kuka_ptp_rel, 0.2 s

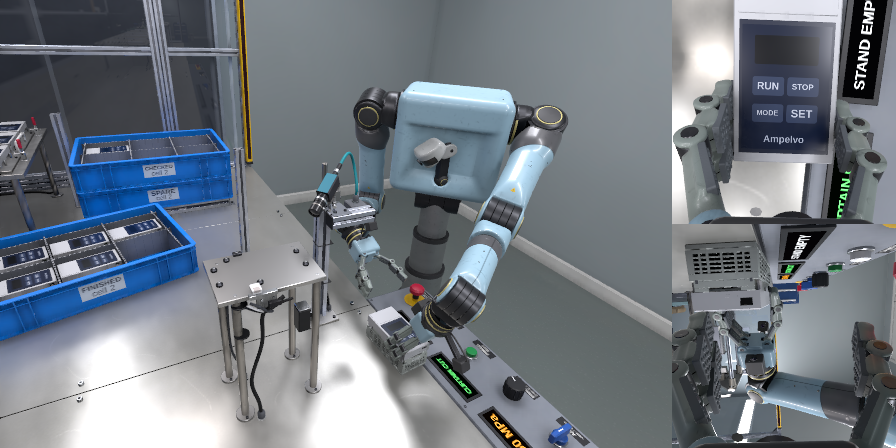R joints -15 -2 124 51 -62 125, 411 -77 883, 61 69 -38, -75 67 1, 94. L joints 57 -15 35 16 -104 -116, 559 1 848, -31 -35 -88, -75 67 0, 68. Torso joints 441. Camera 1222 16 1486, -85 -25 -47, -31 95 5

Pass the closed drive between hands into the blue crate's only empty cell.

R: GRIP(94.0)
L: PTP_REL {A1 -0.36, A2 0.01, A3 0.89, A4 -0.05, A5 -0.53, A6 0.09}
L: GRIP(59.0)
